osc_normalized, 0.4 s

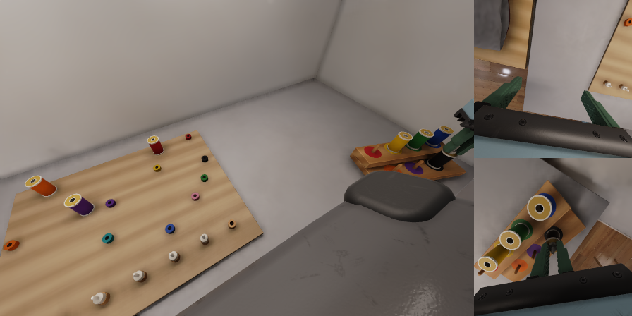R 196 -680 88, 1 0 -100, -76 -65 0, 14. L 351 507 181, 0 0 -100, 0 -100 0, 110. Base. Head -30 50. Camera 207 -38 421, 56 -32 -77, -50 -87 0

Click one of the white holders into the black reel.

[0.000, 0.000, 0.000, -0.004, -0.002, 0.000, 0.45, 0.000, 0.000, 0.000, 0.000, 0.000, 0.000, -1.00, 0.000, 0.000, 0.000, 0.000, 0.000]
